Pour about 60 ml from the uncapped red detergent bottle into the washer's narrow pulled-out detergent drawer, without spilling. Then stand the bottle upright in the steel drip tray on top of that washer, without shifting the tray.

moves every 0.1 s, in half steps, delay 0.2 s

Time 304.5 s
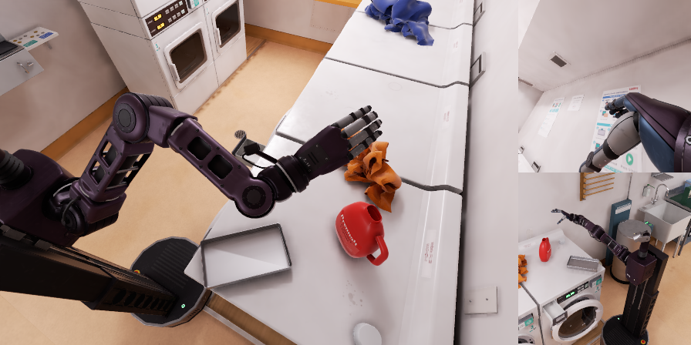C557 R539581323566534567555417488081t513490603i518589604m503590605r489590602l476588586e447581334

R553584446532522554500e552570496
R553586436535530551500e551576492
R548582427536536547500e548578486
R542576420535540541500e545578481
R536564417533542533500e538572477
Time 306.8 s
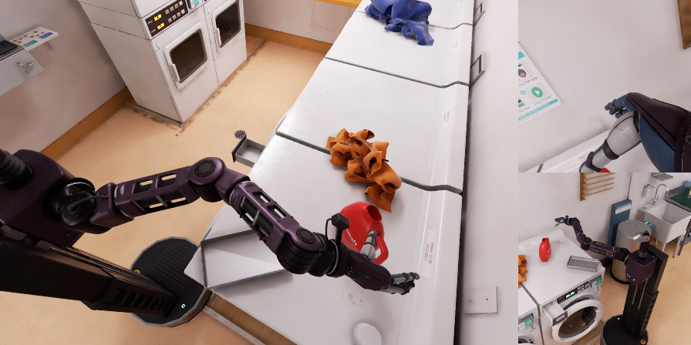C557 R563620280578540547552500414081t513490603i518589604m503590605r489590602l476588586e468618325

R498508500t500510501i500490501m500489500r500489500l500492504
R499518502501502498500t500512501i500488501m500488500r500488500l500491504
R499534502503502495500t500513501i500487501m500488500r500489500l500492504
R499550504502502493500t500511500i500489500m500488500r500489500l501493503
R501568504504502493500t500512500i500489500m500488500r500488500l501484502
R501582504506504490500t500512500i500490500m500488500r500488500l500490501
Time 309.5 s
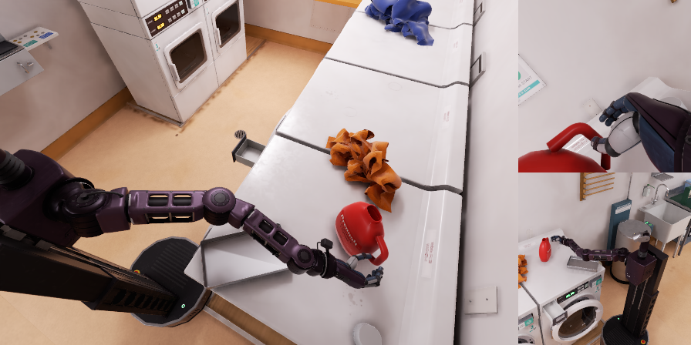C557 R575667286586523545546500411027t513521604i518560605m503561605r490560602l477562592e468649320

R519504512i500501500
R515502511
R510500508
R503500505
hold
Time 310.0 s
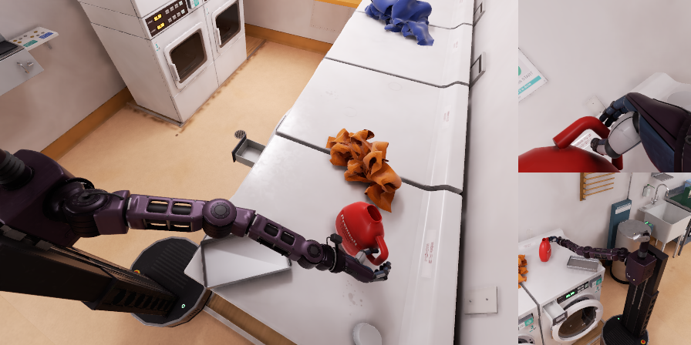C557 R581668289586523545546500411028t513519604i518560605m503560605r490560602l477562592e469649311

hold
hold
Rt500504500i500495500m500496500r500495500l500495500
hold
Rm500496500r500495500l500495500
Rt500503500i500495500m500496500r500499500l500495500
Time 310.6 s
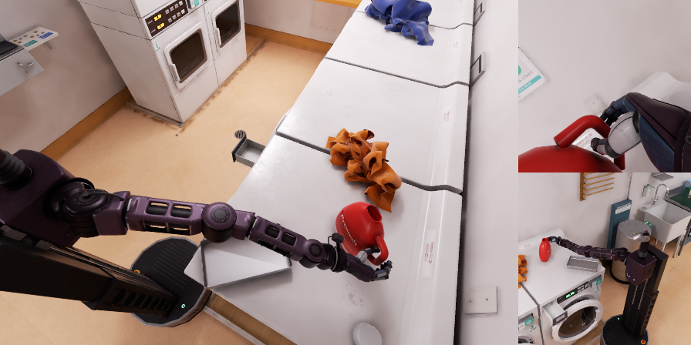C557 R581668289586523545546500411022t513522604i518556605m503557605r490557602l477558592e469649309

Rt500503500i500495500m500495500l500495500
Rt500503500i500495500m500498500l500495500
Rt500503500i500499500m500501500l500495500
R495498503t500499500i500499499m500499499r500499499l500496500
Rt500505499i500496499m500496499r500498499
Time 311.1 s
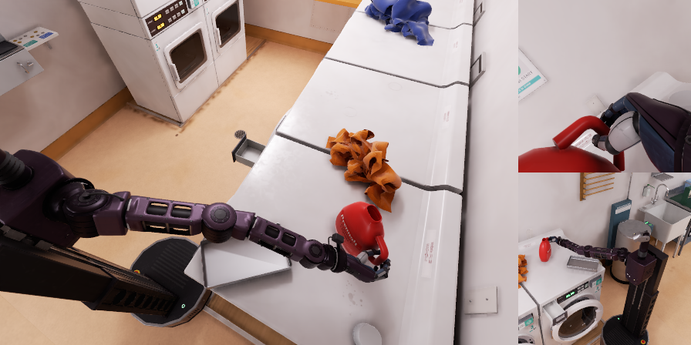C557 R581668289586523545546500411016t513525604i518552606m503555606r490556603l477551592e469649309

Rt501510497i500492498m500495499
Rt501514495i499491497m500494498
Rt501513496
Ri499492497m500494498r500498499l500499500
hold
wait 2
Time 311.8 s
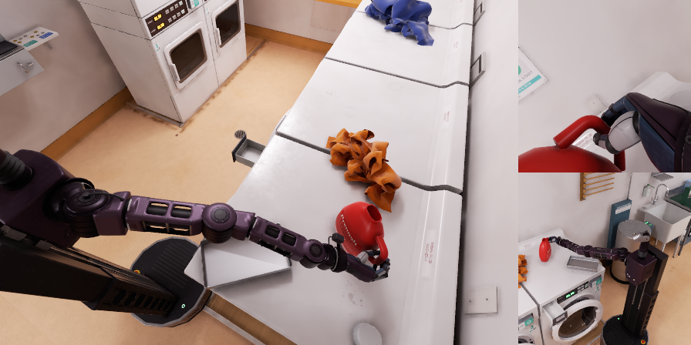C557 R581668289586523545546500411012t513527604i517551605m503553605r489556602l477548592e469649309

R490498500
R486498501500502500500
R480498501500506500500
R473498500500508500500
R465498500500510500500
R459496502500510500500
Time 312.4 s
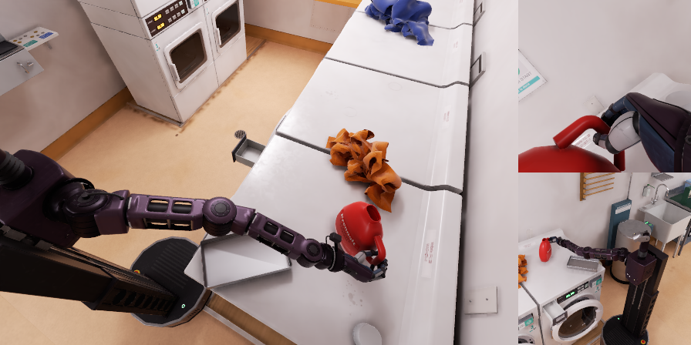C557 R578668289588523542543500410012t513527604i517551605m503553605r489556601l477548592e468650317

R456498504500512500500
R454498507502514500500
R453498509502514500500e483496558
R452496514501514498500e479496559
R451496518500516498500
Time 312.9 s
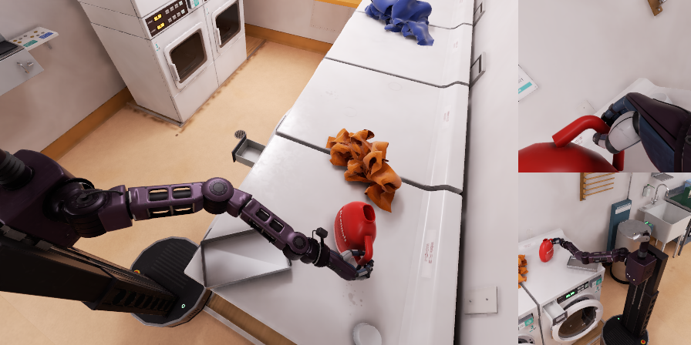C557 R568668289592523532533500406011t513527604i517550605m503553605r489555601l476548592e464650334

R451498520500516498500t500512496i500493498r500500501l502498499
R454498523502516500500
R457498525502516500500
R460498530502514500500r500498499l502498499
R462498532501514498500
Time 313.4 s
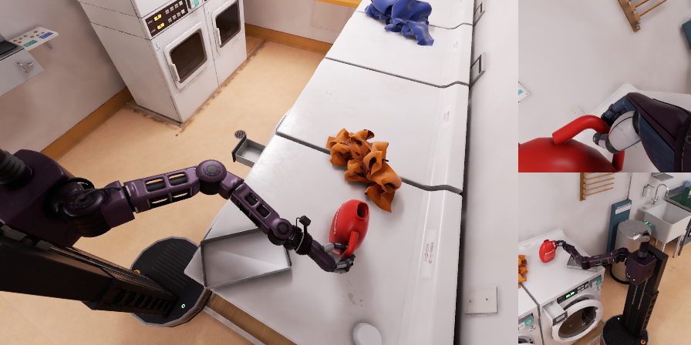C557 R557668293595523519520500402010t513527604i518549605m503552605r489555602l476548592e458649349

R465498535501514498500
R468498539501516498500
R471498542501516498500t500512496i500496499m500498499r500500501l501499500
R474498545501516498500t500513496i500495499m500497499
R476498547501514498500r500499500
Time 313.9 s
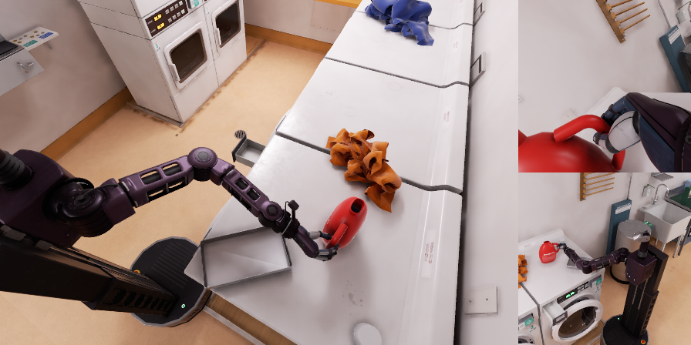C557 R549668301597523506506499400008t513528604i518548604m503551605r489554602l477550592e450648360

R479498548501514498500m501496499r500497499l501497499
R483498549501514498500i499494498l501496499
R487498550502516500500l501497499
R492498551502516500500m500497499
R496498552501516498500l502497499
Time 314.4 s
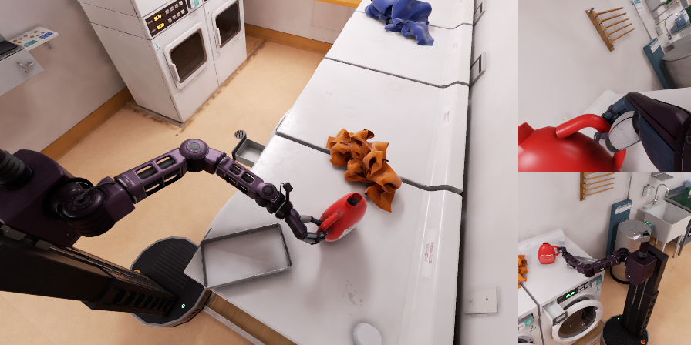C557 R544668312597523493493499400006t512529604i517547605m504550605r489554602l476550592e443647367

R500500551501514498500t501511496
R502500551501514498500m500498499
R506498550501514498500l502498500
R510498549501514498500
R513498544501514498500
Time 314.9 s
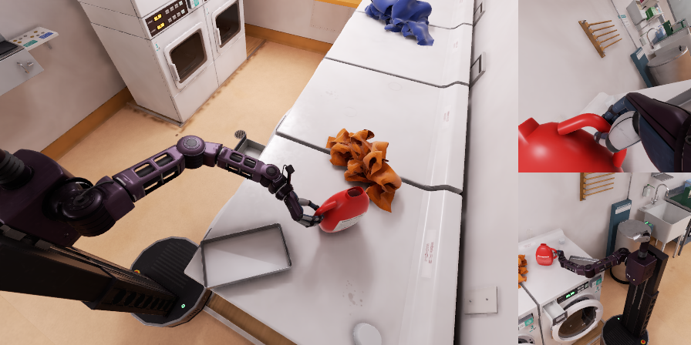C557 R544668324595524480480499402005t513530604i517546605m504549604r489553602l476550591e443646368

R511498538501512498500
R508498525501508498500
R504498516501506498500l501496499
R502498508m500499500
hold
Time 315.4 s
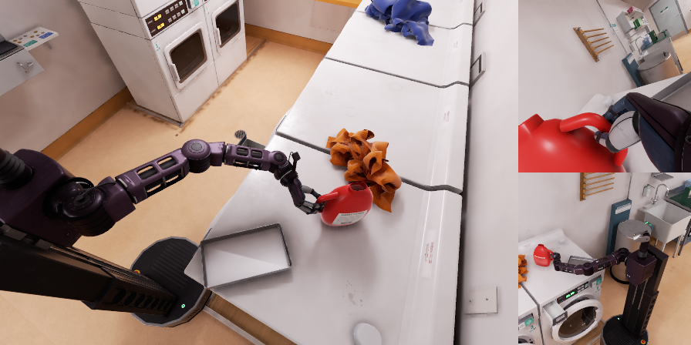C557 R546668332593523471470499404004t513531603i517546604m504548604r489553602l477552592e447646363

Ri500497499m500498500
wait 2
Rt501505499i500499500l501498500
Rt499500500i499500500m500501500l500500501
Rt500498500i500502500m500503500r500502500l500502500
Rt500496500i500504500m500505500r500505500l500504500
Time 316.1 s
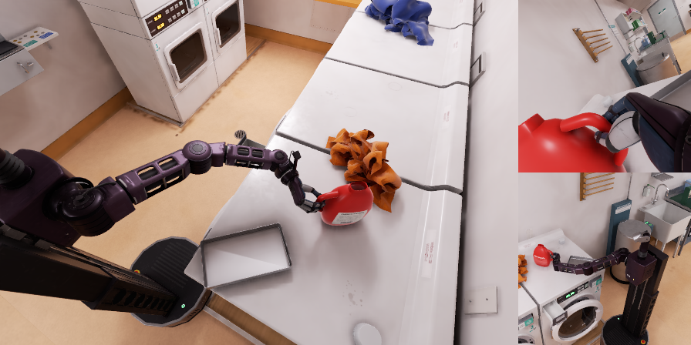C557 R546668332593523471470500405003t512530603i517546605m504547604r489553602l477552592e448646363

Rt500489500i500513500m500512500r500510500l499509499
Rt500483501i500519501m500517501r500515501l500513500
Rr500510500l500512499
Ri501510500
Rm500503500r500501500l501504500
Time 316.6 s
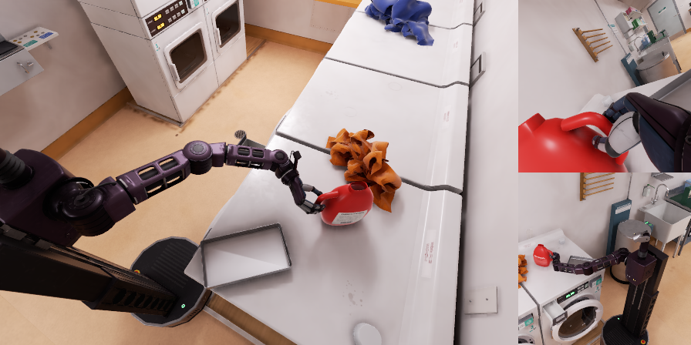C557 R547668332593523471470500405032t512517604i517561605m504562605r489565602l476564592e448647362

hold
hold
hold
R492496500t501499500
R484494504
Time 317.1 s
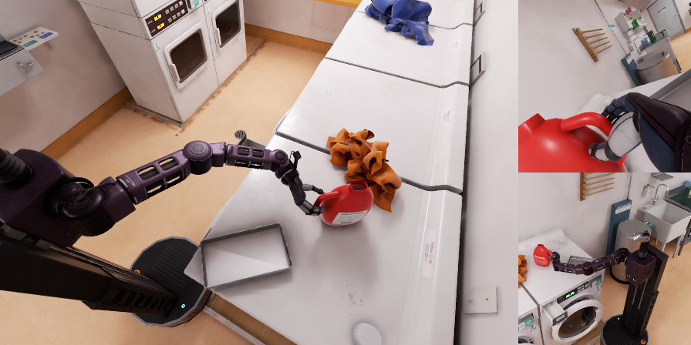C557 R547668332593523471470500405043t512512604i518568605m504567605r489568602l477570592e448647362

R473490507
R459484510
R449480512
R446480515
R453484511
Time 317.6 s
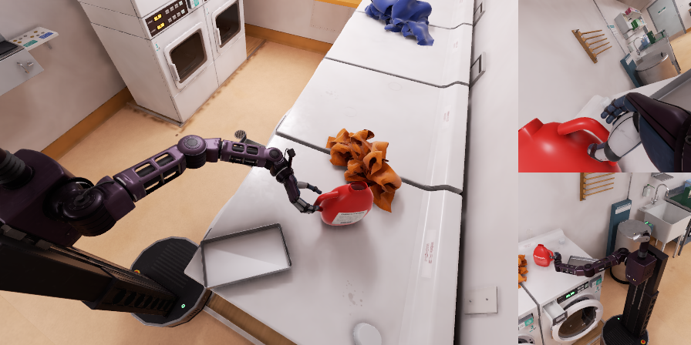C557 R540666334593523471470500404044t513511604i518568605m504567605r489568602l477570592e440645370

R467488508
R480492503
hold
hold
hold
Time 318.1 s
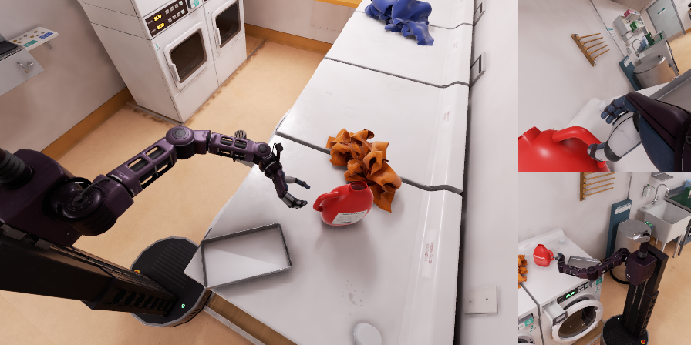C557 R533663337593523471470500405044t513511604i518568605m504567605r489568602l477570592e434643375

hold
hold
hold
R497496497
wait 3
R502506500500498500500
R508514498500496500500
R517522494500494500500
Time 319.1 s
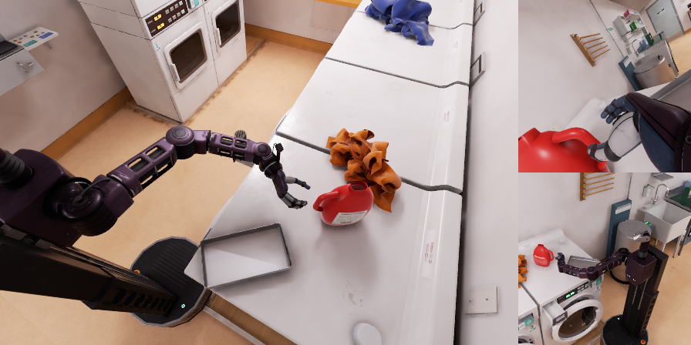C557 R533663336593523471470500405044t513511604i518568605m504567605r489568602l477570592e434643375

R525528492500492500500
R529528493500490500500
R530520497500492500500
R524510505500494500500
R517504510500494500500
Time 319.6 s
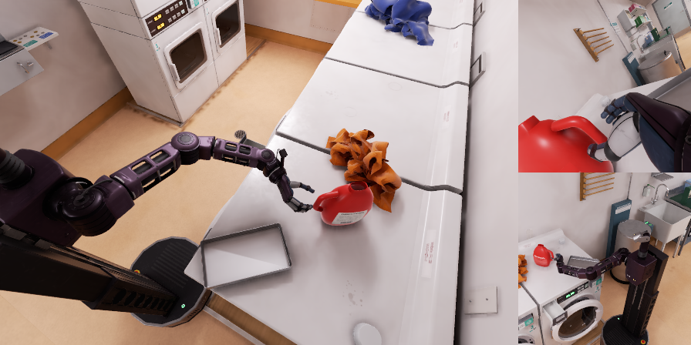C557 R539670335595523477476500403044t513511604i518568605m504567605r489568602l477570592e439648370

R509500519
R502498526500496500500
R499498531500496498500
R502498533500494498500
R504498532
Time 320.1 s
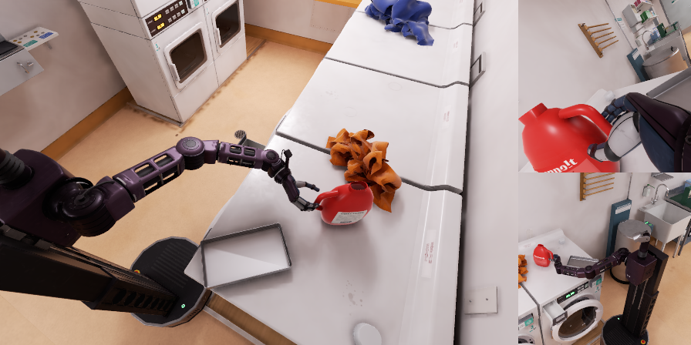C557 R543671340595523480480500402045t513511604i518569605m504568605r489568602l477570592e441649368

R503498530500496500500i500498501
R505498530500496500500m499499500
R505498528500496500500
R506498523502496500500
R503498520502496500500m500498500
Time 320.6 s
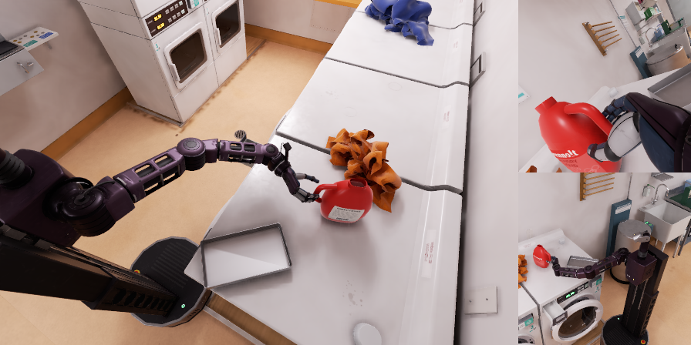C557 R544671348596522484483500401045t513511604i518568606m503568605r489568602l477570592e442649367

R492496510i499498499
R480494501500498500500
R460486495500496500500
R443476495500494500500i500499500e434476551
R433466494500490500500i501501500m501501500e427458555
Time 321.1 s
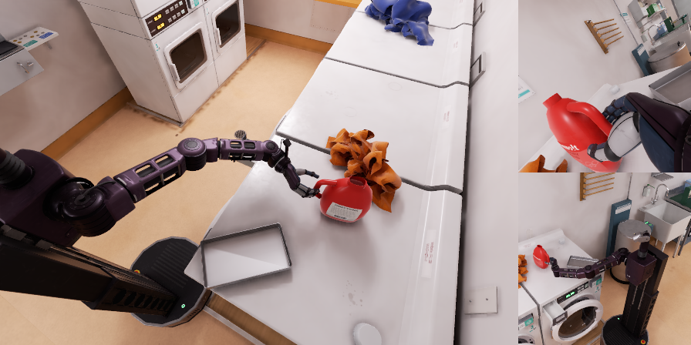C557 R543670351596523486486500401043t513511604i517567605m503567605r489568602l477570592e438648371

R432462492500488500500e431448547
R444470491500490500500m500501500e446456533
R461478491500492500500e461470520
R480488494e483486508
Re492496502
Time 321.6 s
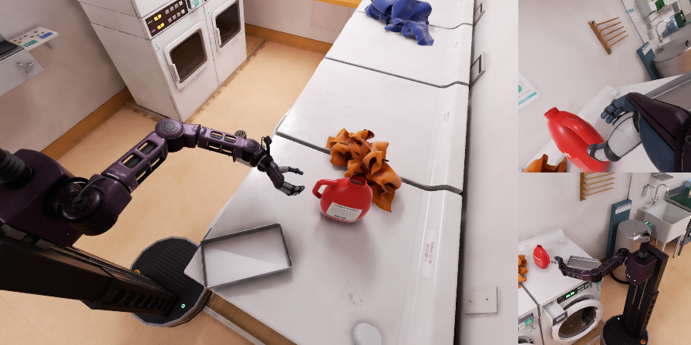C557 R529663350597523495495500400044t513511604i518567605m503568605r489568602l477570592e422638381

hold
hold
hold
R498492499
R498480499e502484500
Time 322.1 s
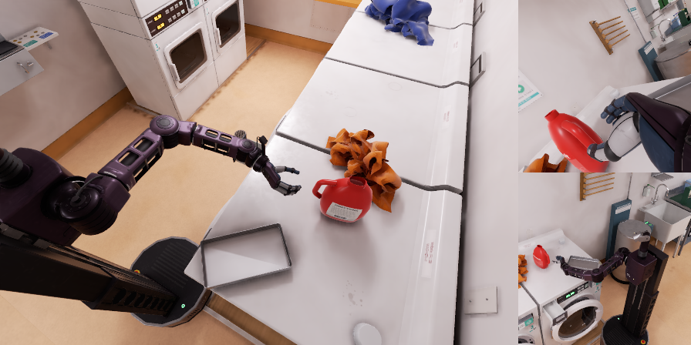C557 R527662349597523496496500400044t513511604i518567605m503568605r489568602l477570592e421637382

R498464499e502468500
R496450499e500456500
R496446499e500452500
R496448499e502452500
R498456499e503456497
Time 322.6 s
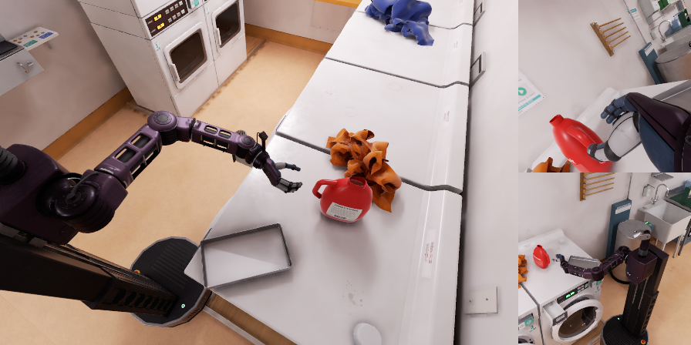C557 R527654349597523496496500400044t513511604i518567605m503568605r489568602l477570592e421629382

R498470499e501470498
Re504484499
Re502496500
hold
hold
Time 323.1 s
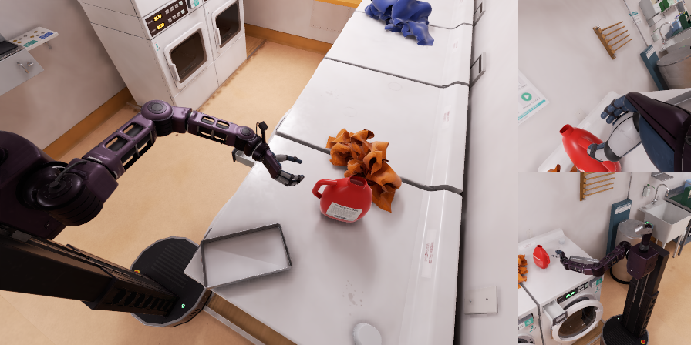C557 R527647349597523496496500400044t513511604i518567605m503568605r489568602l477570592e421623382

hold
hold
Rt507504501i500505500m500502500
Rt528518498i501521497m500512502r500506500l499501499
Rt543537486i503537490m500533499r499522499l497507498
Rt538553471i504542481m500549488r497540491l493518493
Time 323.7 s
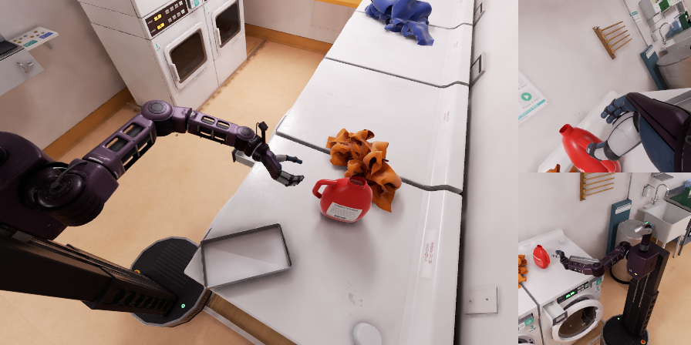C557 R527647349597523496496500400045t522515605i518574605m503571606r489569602l477570592e421622382

Rt511558462i503531480m501546480r497543483l492524488
Rt492544469i502516487r497531482l493522485
Rt491521484i501507493l496514488
Rt494506496i500499501m500502498
Rt498501500i499483510m500489507r500496503l499501499
